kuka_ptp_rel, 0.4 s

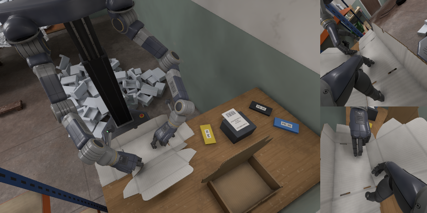R joints -1 51 -19 46 38 -80 -35, 589 -40 897, -26 -5 -96, 58 79 -20, 59, tips 15 9 124, 23 84 125, 7 84 125, -10 40 66, -22 40 60. L joints 33 52 -67 53 85 -72 -84, 552 148 854, 5 -3 -100, -3 100 -3, 96, tips 13 12 123, 23 -101 126, 4 -99 124, -10 -40 63, -21 -39 57. Torso joints 652. Base. Camera 913 18 1643, -57 22 -79, 45 89 -8

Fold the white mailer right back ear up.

R: PTP_REL {A1 2.75, A2 -3.27, A3 0.28, A4 9.63, A5 -0.71, A6 -5.18, A7 3.41}
R: GRIP(59.8)
L: PTP_REL {A1 0.04, A2 -0.02, A3 -0.02, A4 0.07, A5 -0.02, A6 0.00, A7 0.03}
L: GRIP(93.3)
L: SET_thumb({thumb_x -1.0, thumb_y 0.9, thumb_z 0.1})
L: SET_middle({middle_x 0.0, middle_y -1.1, middle_z -0.1})
